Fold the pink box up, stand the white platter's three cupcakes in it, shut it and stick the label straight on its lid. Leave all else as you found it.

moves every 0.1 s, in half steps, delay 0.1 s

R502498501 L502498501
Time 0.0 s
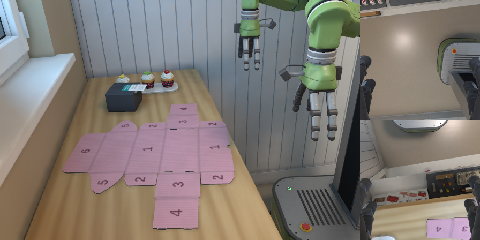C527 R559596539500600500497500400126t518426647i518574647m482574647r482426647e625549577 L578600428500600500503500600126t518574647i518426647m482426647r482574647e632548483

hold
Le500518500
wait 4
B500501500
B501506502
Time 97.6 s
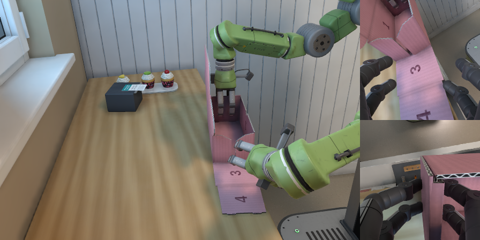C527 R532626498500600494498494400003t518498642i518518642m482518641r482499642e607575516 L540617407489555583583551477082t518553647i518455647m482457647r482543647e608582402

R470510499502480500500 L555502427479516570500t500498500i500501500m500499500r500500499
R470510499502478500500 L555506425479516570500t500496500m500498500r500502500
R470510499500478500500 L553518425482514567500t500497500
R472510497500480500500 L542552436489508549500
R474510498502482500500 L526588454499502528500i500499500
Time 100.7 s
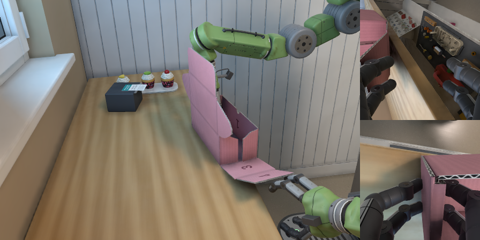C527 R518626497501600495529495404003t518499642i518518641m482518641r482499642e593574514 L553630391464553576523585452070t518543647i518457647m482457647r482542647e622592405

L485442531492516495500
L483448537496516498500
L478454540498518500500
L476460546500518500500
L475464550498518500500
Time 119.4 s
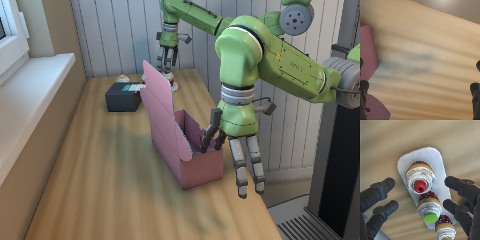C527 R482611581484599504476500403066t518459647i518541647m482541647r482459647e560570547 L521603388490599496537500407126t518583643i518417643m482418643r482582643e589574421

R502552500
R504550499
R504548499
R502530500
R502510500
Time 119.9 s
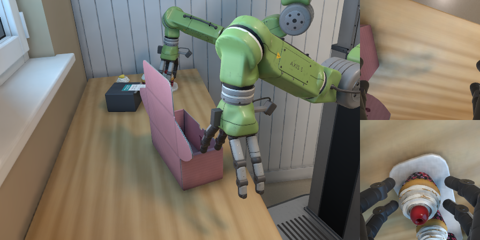C527 R482625581483599504477500403066t518459647i518541647m482541647r482459647e561576546 L521603388490599496537500407126t518583643i518417643m482418643r482582643e590574421

hold
hold
Rt500505500i500495500m500495500r500505500
hold
Rt500505500i500495500m500495500r500505500
Rt500505500i500495500m500495500r500505500
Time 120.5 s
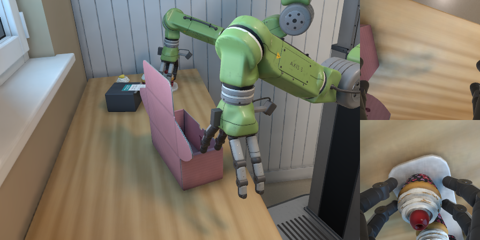C527 R482625581483598504476500403058t518463647i518538647m482538647r482463647e562577546 L521603388490599496537500407126t518583643i518417643m482418643r482582643e590574421

Rt500505500i500495500m500495500r500505500
Rt500505500i500495500m500495500r500505500
Rt500505500i500495500m500495500r500505500
Rt500505500i500495500m500495500r500505500
Rt500505500i500495500m500495500r500505500
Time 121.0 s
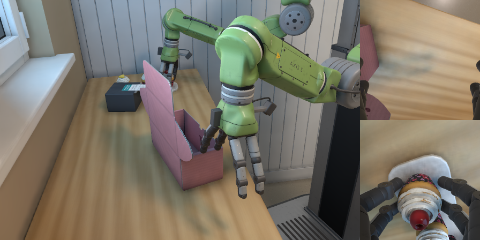C527 R482625581483598504476500403045t518470647i518531647m482531647r482469647e562577546 L521603388490599496537500407126t518583643i518417643m482418643r482582643e590574421

Rt500505500i500495500m500495500r500505500
Rt500502500i500495500m500499500r500501500
Ri500498499m500498499r500502499
Rt500505498i500493498m500492498r500508498
hold
hold
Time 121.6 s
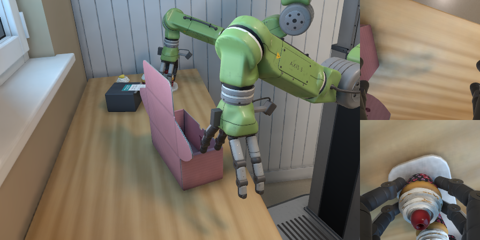C527 R482625581483598504476500403037t518474647i518527646m482529647r482472647e562577546 L521603388490599496537500407126t518583643i518417643m482418643r482582643e590574421

Rt500504499
hold
hold
R502466500
R502434500
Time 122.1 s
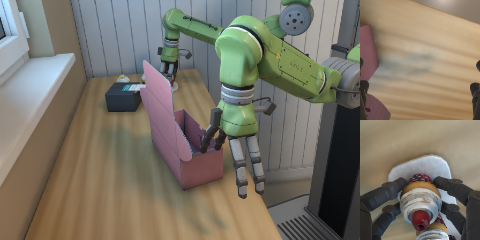C527 R482625581483598504476500403034t518475646i518526646m482528646r482474646e562577546 L521603388490599496537500407126t518583643i518417643m482418643r482582643e590574421

R502416500
R503416495
R499418478500494498500
R493424453500488498500
R489450415499480496500
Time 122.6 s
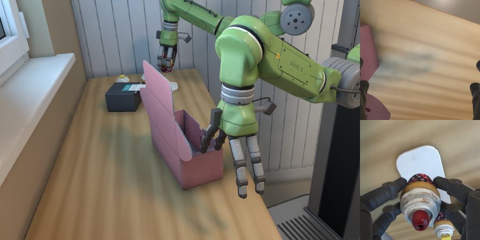C527 R482606579483598504478500403033t518476646i518525646m482527646r482474646e559569546 L521603388490599496537500407126t518583643i518417643m482418643r482582643e590574421

R484476385499472494500
R484492371499468492500
R482494369499466494500
R482496369499466494500
R482496369499468494500e476490461
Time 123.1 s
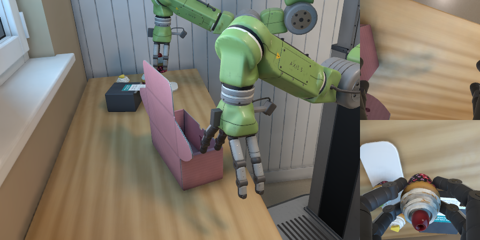C527 R478599551487599501502501400033t518476646i518525646m482527646r482474646e557563538 L521603388490599496537500407126t518583643i518417643m482418643r482582643e589574421

R484496371499468492500e470490460
R484498371499468494500
R492496370499472496500
R502496370497476496500
R520496371498484500500
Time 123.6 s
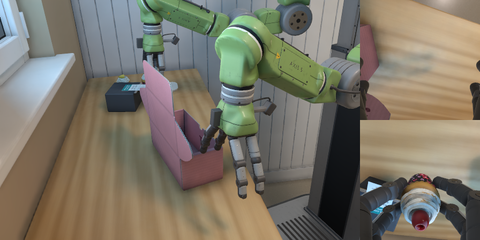C527 R473599517493600499529501404033t518476646i518525646m482527646r482475646e551560527 L521603388490599496537500407126t518583643i518417643m482418643r482582643e590574421

R535496375496492503500
R548498377497496505500
R550496379497498505500
R552500381497500505500
R550498381497500505500e516508459
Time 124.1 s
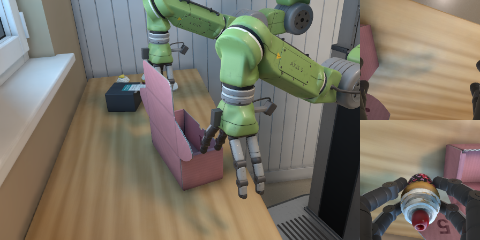C527 R482599484491600497537501407033t518476646i518525646m482527646r482475646e555559516 L521603388490599496537500407126t518583643i518417643m482418643r482582643e590574421

R550500381497500505500
R552498379495500505500
R552498379495500505500
R552498381497500505500
R550496381497500505500
